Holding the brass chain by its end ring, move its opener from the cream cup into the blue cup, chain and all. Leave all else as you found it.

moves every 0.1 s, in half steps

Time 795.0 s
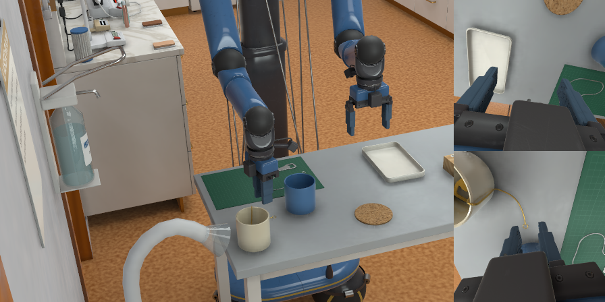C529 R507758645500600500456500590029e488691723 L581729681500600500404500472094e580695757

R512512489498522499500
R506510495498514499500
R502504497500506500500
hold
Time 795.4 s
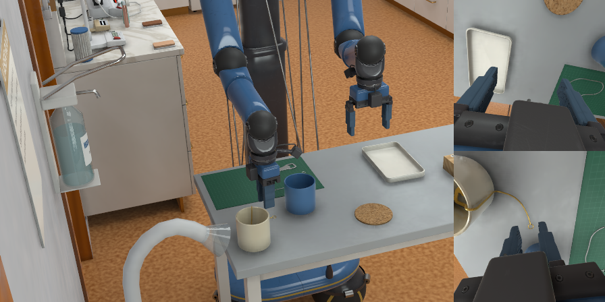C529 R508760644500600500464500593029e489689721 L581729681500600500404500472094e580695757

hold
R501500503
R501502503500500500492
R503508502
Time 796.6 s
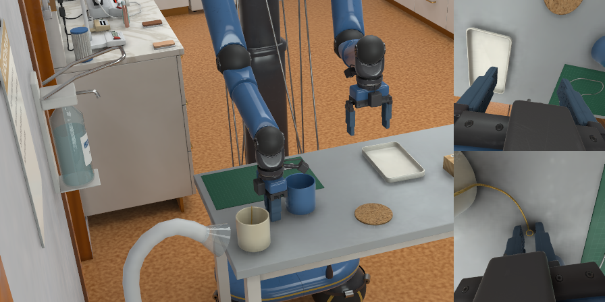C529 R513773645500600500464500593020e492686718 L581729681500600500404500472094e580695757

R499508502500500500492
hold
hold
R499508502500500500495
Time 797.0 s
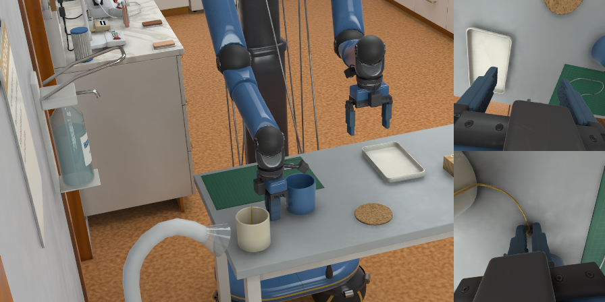C529 R513773645500600500464500593011e492686717 L581729681500600500404500472094e580695757

hold
hold
hold
R499508502500500500496
hold
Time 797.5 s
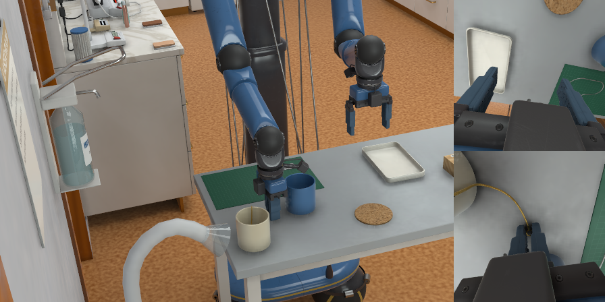C529 R513773645500600500464500593011e492687718 L581729681500600500404500472094e580695757

hold
R498496499
R497480498
R494450491
R489428488
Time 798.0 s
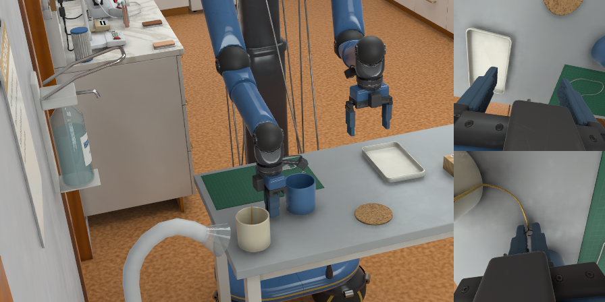C529 R512767644500600500464501593011e491688720 L581729681500600500404500472094e580695757

R482416480
R475414473
R468418461
R464426454
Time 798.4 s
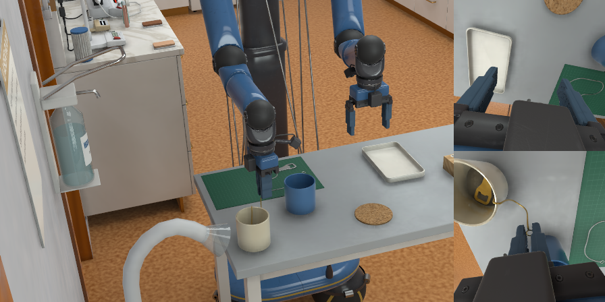C529 R507749638500600499464501593011e489686717 L581729681500600500404500472094e580695757

R457436446
R453442441
R453448441
R456456448
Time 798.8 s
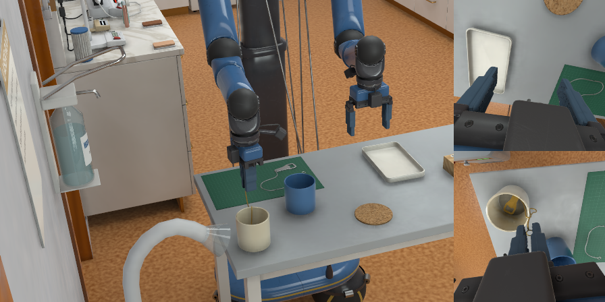C529 R498737627500600500464500593011e485675705 L581729681500600500404500472094e580695757

R468468461
R481480478
R492492490
R498496496
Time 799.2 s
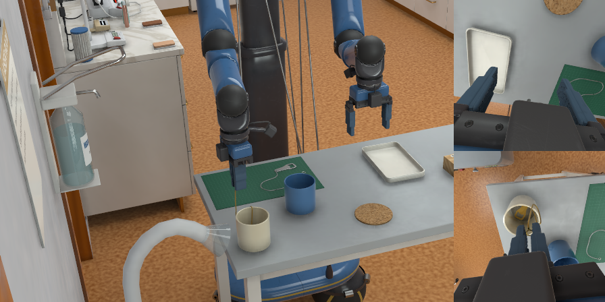C529 R492731620500600500464500593011e483668699 L581729681500600500404500472094e580695757

hold
hold
hold
hold
hold
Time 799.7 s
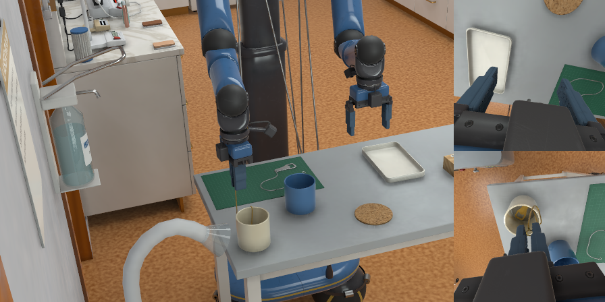C529 R492731620500600500464500593011e483668699 L581729681500600500404500472094e580695757

R502486501498500499500
R504470501496500499500
R516444499493500500500
R528422498491500499500
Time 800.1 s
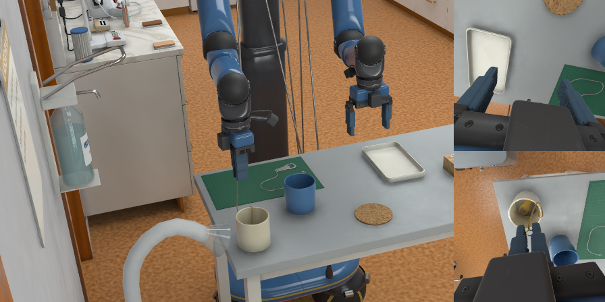C529 R494722619501600495464505593011e484670701 L581729681500600500404500472094e580695757

R541412497489500498500
R549412495487500498500
R547412491483500496500
R540414491482500495500
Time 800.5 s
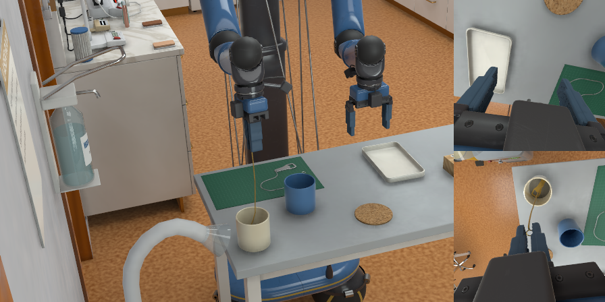C529 R504702618503599484464516592011e488671702 L582729681500600500404500472094e580695757

R526422494482500495500
R515430496479500495500
R506434499479500495500
R500434500479500495500
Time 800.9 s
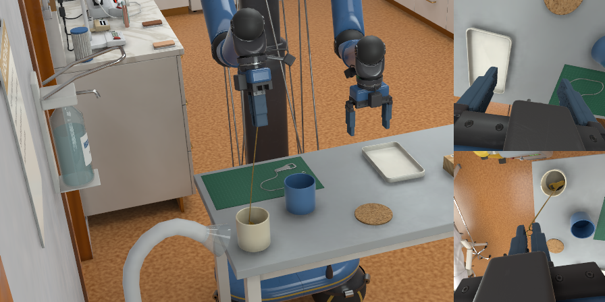C529 R507687617507595468465532588011e490672703 L581729681500600500404500472094e580695757

R498432499476500496500
R500432500476500496500
R500434500479500495500
R500434500479500495500
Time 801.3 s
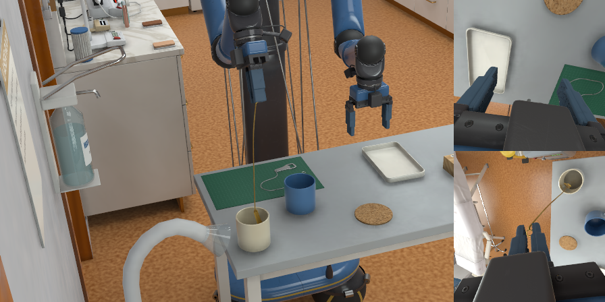C529 R507672617510587452467548581011e490673704 L581729681500600500404500472094e580695757

R502432504479500495500
R508434513477500494500
R520442531478500493500
R532452546480498491500
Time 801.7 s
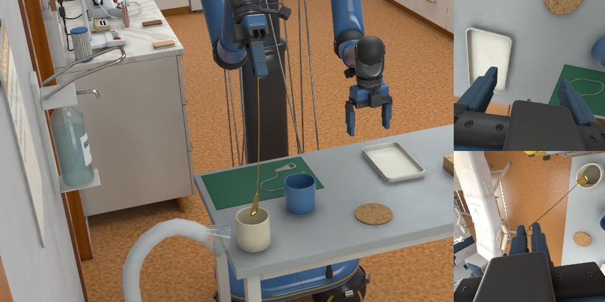C529 R510658622514577438469563572011e490675706 L581729681500600500404500472094e580695757

R540468554482498490500
R543484561486498488500
R544494564491496489500
R541498564492496490500
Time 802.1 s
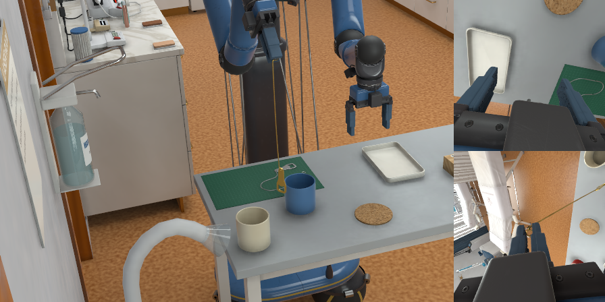C529 R520655635522569431474572564011e494682713 L581729681500600500404500472094e580695757

R541500564493496488500
R543502565495496487500
R544508564496494488500
R541514560500494490500
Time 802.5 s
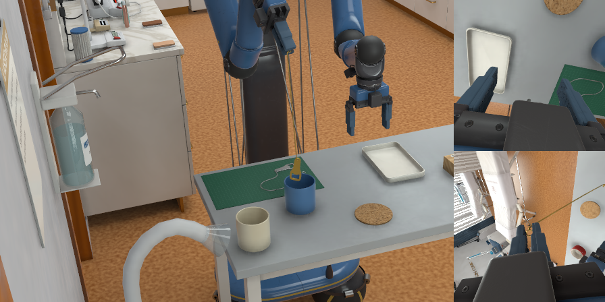C529 R529656649530564429478577560011e497689723 L581729681500600500404500472094e580695757

R535524548503496492500
R527534535508498496500
R516544518512498501500
R505554503514498505500
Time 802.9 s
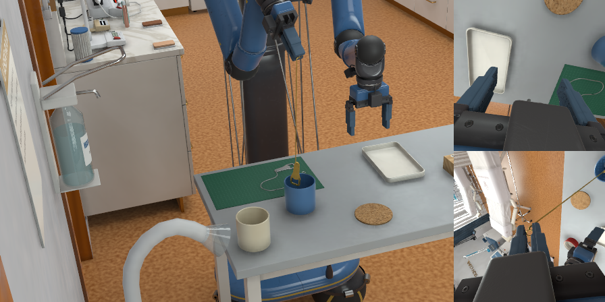C529 R534664656533568434478573565011e498693730 L581729681500600500404500472094e580695757

R501564496514500507500
R501572496518500510500
R501582498519500511500
R501590498520500509500
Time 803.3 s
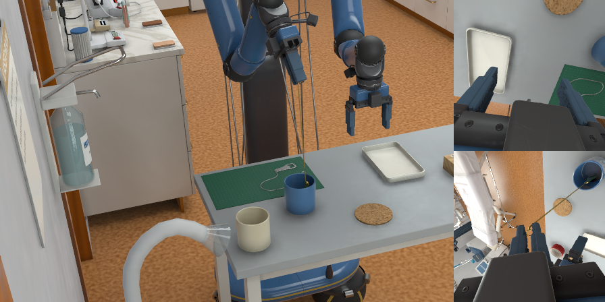C529 R534682655527579445474562574011e496696733 L581729681500600500404500472094e580695757

R502596501520500509500
R500598500520500509500
R498600503519500511500
R497598505519500511500
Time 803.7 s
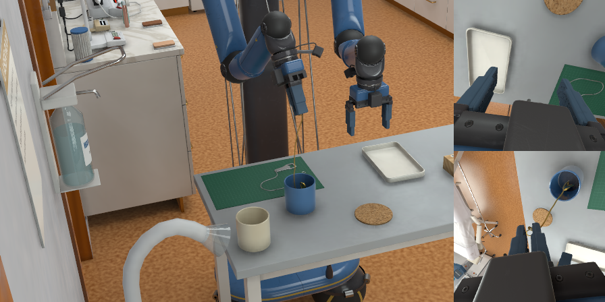C529 R534704655521588458469547583011e494699738 L581729681500600500404500472094e580695757

R497600508520500509500
R497598508520500509500
R497598508519500511500
R497592508519500511500
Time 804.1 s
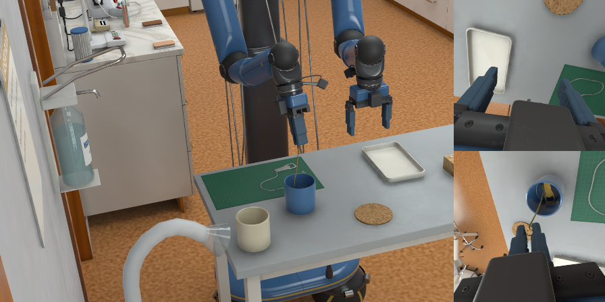C529 R533726657513595472466531589011e493700740 L581729681500600500404500472094e580695757

R499574504520500509500
R499552502520500509500
R500528500520500509500
R500508500518500510500
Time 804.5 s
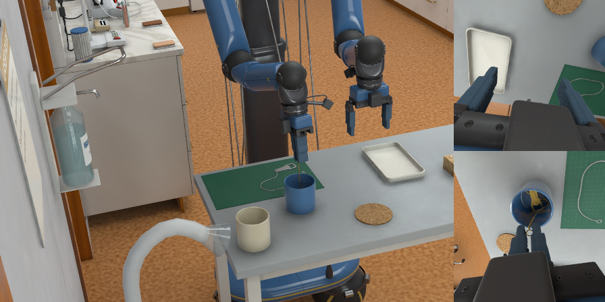C529 R533736657507599486465516592011e495697735 L581729681500600500404500472094e580695757

R500498500511500505500
hold
hold
hold
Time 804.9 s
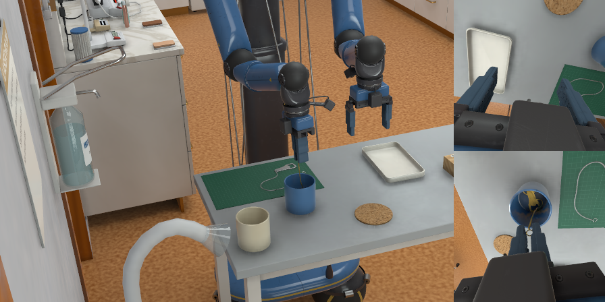C529 R533736657505599491465510593011e496695732 L581729681500600500404500472094e580695757

hold
R498510499502500501500
R497522498505500503500
R492540494508500506500
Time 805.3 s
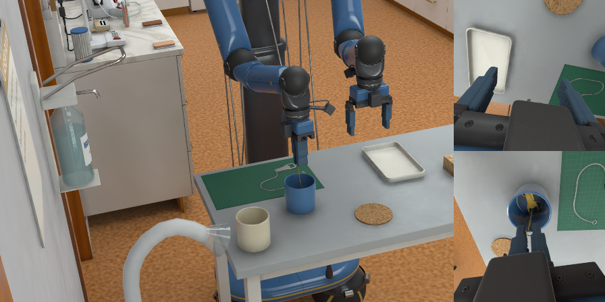C529 R533740657503600493464507593011e496695732 L581729681500600500404500472094e580695757

R490556493511500505500
R492564494509500504500
R495564497506500502500
R498562499502500501500
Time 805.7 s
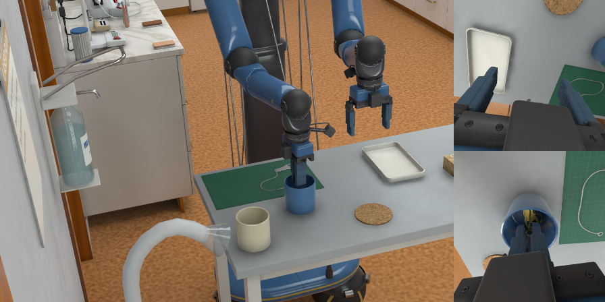C529 R531754655500600500464500593011e497693728 L581729681500600500404500472094e580695757

R499556502
R501540503
R500524500500500500510
R500512500500500500506
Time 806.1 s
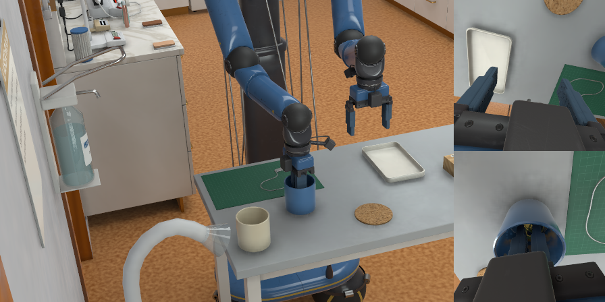C529 R531762655500600500464500593011e498692727 L581729681500600500404500472094e580695757

hold
hold
hold
hold
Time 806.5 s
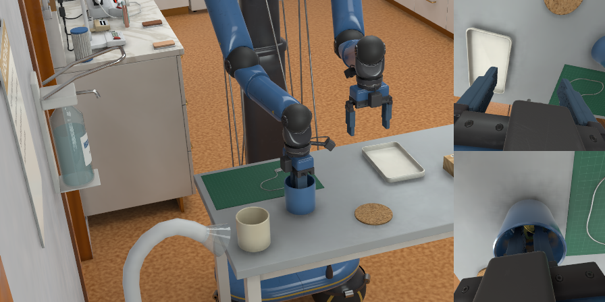C529 R531762655500600500464500593017e498692727 L581729681500600500404500472094e580695757

hold
hold
hold
hold
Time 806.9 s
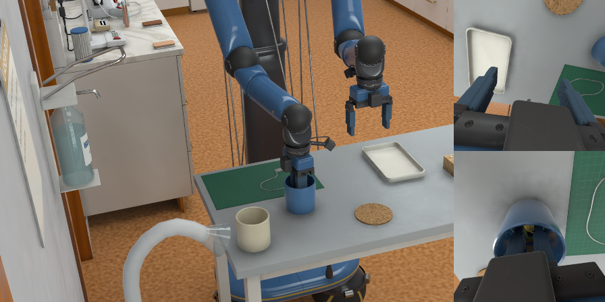C529 R531762655500600500464500593017e498692727 L581729681500600500404500472094e580695757

hold
hold
R503490499
R503478499
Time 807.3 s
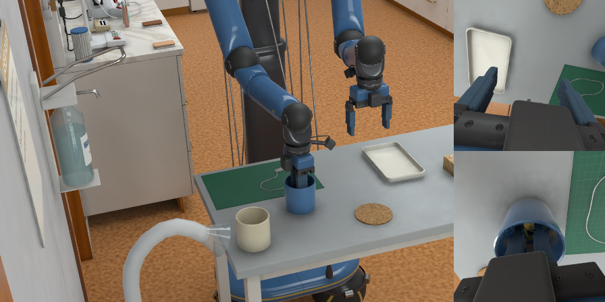C529 R531761655500600500464500593017e498692727 L581729681500600500404500472094e580695757

R500462500
R499446502500500500540
R499430502500500500540
R498420503498500499540
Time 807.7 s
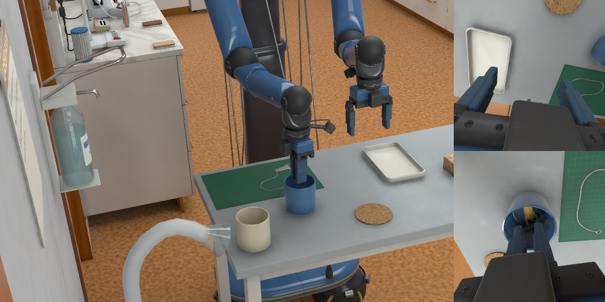C529 R531748655501600499464501593017e497693728 L581729681500600500404500472094e580695757

R495416507495500497540
R495418511491500496540
R494428513487500494540
R494440515487500494540
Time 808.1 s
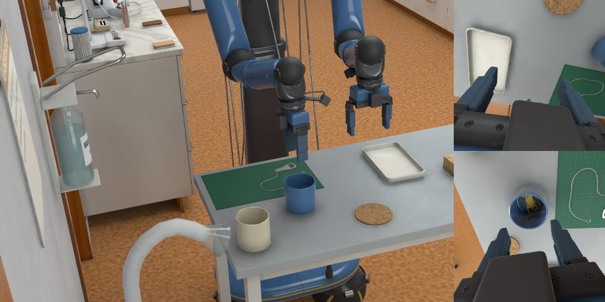C529 R530731658505599491465510593071e495695732 L581729681500600500404500472094e580695757

R495458511491500496530
R498476506494500498500
R499490502
hold
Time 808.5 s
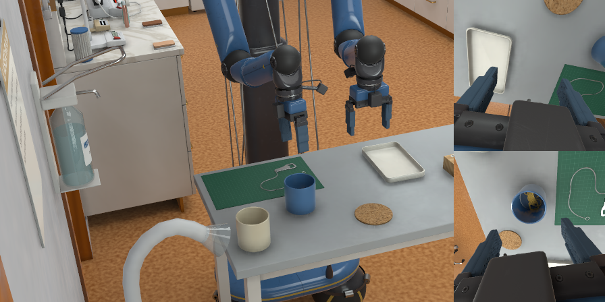C529 R530726659506599487465514592094e494697734 L581729681500600500404500472094e580695757

hold
hold
hold
hold
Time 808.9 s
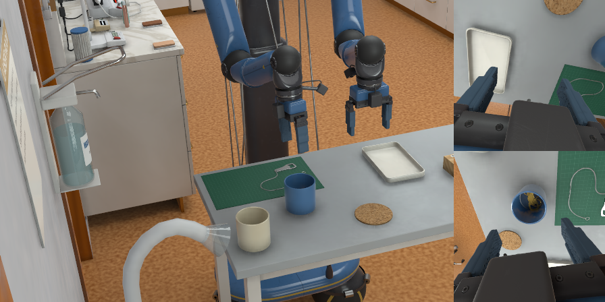C529 R530726659506599487465514592094e494697734 L581729681500600500404500472094e580695757

hold
hold
hold
hold
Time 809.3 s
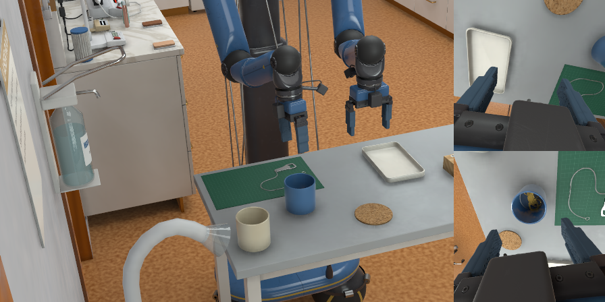C529 R530726659506599487465514592094e494697734 L581729681500600500404500472094e580695757

done
